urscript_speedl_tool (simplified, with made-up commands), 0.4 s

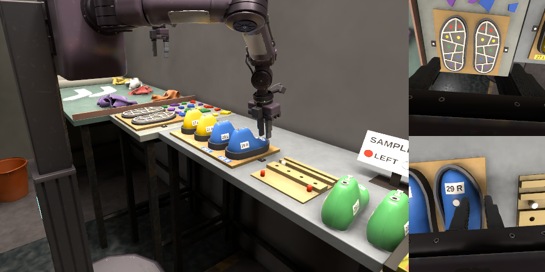R 219 346 944, 14 98 10, 60 0 -80, 23. L -219 103 1429, 0 100 0, 59 0 -81, 110. Base. Camera 430, 0 35 94, 100 0 0

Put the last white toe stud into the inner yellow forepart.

right: speedl(in_tool([-0.054, 0.203, 0.017, -0.01, -0.31, 0.02]), a=5)
right: rq_move(193)
left: speedl(in_tool([-0.003, 0.002, -0.002, 0.00, 0.01, 0.00]), a=5)
left: rq_move(0)
set_base([0.000, 0.000, -0.002])
